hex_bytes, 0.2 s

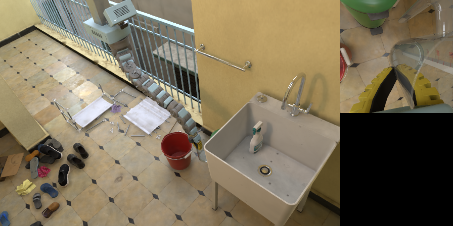R -25 1632 1191, 23 95 -22, 68 -32 -66, 2. Base. Camera 2145, -11 71 69, 99 15 0

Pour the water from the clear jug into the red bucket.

8027F4827800800800FFF800800800
